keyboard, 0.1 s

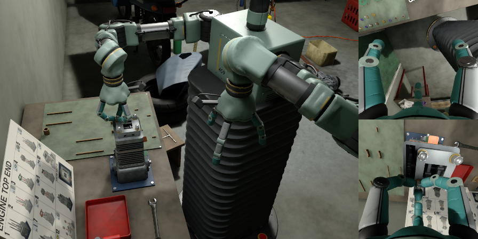R -183 739 894, 0 100 1, -18 1 -98, 14, tips 0 -15 132, 13 8 133, -13 8 132. L 146 585 639, 0 100 0, -51 0 86, 142, tips 0 82 147, 71 -41 147, -71 -41 147. Base. Camera 971, 2 63 77, 100 -3 0

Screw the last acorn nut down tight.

R> q13 z4 middle 1 0 0
